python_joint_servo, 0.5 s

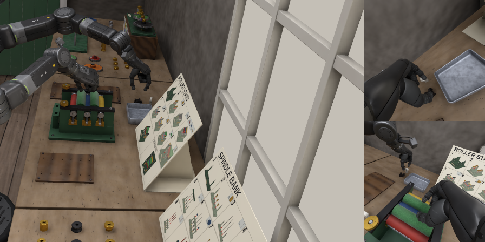R joints 108 33 -76 104 79 -59 60, 540 23 172, -7 44 -89, 92 38 12, 14, tips 15 26 125, 15 68 126, 6 44 74, -10 40 66, -21 39 59. L joints 123 38 -111 71 80 -63 51, 707 284 99, -1 0 -100, -97 -24 0, 21, tips 15 -22 124, 15 -72 126, 6 -44 74, -10 -40 66, -21 -39 59. Torso joints 148. Base. Camera 930 -1608 918, -1 90 -45, 98 9 15
right.servo_j([1.893, 0.583, -1.329, 1.818, 1.375, -1.034, 1.050])
right.gripper.move(0.014)
right.move_thumb(0.015, 0.026, 0.125)
right.move_index(0.015, 0.068, 0.126)
right.move_middle(0.006, 0.044, 0.074)
right.move_ring(-0.010, 0.040, 0.066)
right.move_little(-0.021, 0.039, 0.059)
left.servo_j([2.147, 0.656, -1.931, 1.238, 1.389, -1.097, 0.897])
left.gripper.move(0.021)
left.move_thumb(0.015, -0.022, 0.124)
left.move_index(0.015, -0.072, 0.126)
left.move_middle(0.006, -0.044, 0.074)
left.move_ring(-0.010, -0.040, 0.066)
left.move_little(-0.021, -0.039, 0.059)
torso.move(0.148)
base.move(0.000, 0.000, 0.000)

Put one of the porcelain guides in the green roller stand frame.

right.servo_j([2.073, 0.169, -1.427, 1.784, 1.247, -1.325, 1.412])
right.move_thumb(0.015, 0.026, 0.124)
right.move_middle(0.006, 0.044, 0.073)
right.move_ring(-0.010, 0.040, 0.065)
left.servo_j([2.046, 0.580, -1.917, 0.904, 1.494, -0.994, 0.644])
left.gripper.move(0.000)
left.move_thumb(0.016, -0.039, 0.120)
left.move_index(0.017, -0.054, 0.121)
left.move_middle(0.006, -0.043, 0.073)
left.move_ring(-0.010, -0.040, 0.065)
